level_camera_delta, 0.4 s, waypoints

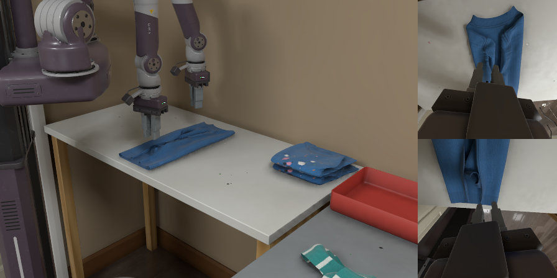R -177 523 1297, -1 100 -1, 88 0 -47, 20. L -45 507 1548, -1 100 0, 45 0 -89, 22. Base. Camera 624, 0 38 92, 100 0 0

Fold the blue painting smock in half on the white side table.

R500500499 L500500499 B503469615
